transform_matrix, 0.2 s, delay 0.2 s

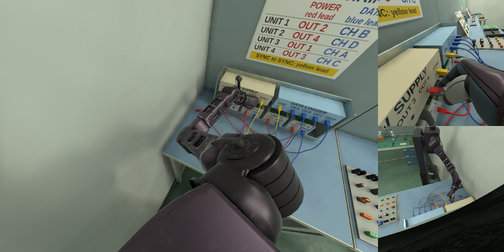R 233 -647 1034, 23 -71 -67, -95 -31 0, 0, tips 9 31 105, 13 50 107, 6 37 53, -8 36 47, -18 35 43. Base. Head -45 55. Camera 100 -53 1526, 41 -40 -82, -71 -71 0
matrix: 0.206 -0.952 0.227 0.233 -0.636 -0.306 -0.709 -0.647 0.744 0.002 -0.668 1.034; gripper: 0.000; thumb: 0.009 0.031 0.105; index: 0.013 0.050 0.107; middle: 0.006 0.037 0.053; ring: -0.008 0.036 0.047; little: -0.018 0.035 0.043
base: 0.000 0.000 0.000
head: -0.784 0.961

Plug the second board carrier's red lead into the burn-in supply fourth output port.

matrix: 0.207 -0.951 0.230 0.240 -0.633 -0.310 -0.709 -0.656 0.746 0.001 -0.666 1.034; thumb: 0.016 0.062 0.089; index: 0.020 0.015 0.088; middle: 0.006 0.037 0.054; ring: -0.009 0.037 0.047
head: -0.782 0.961
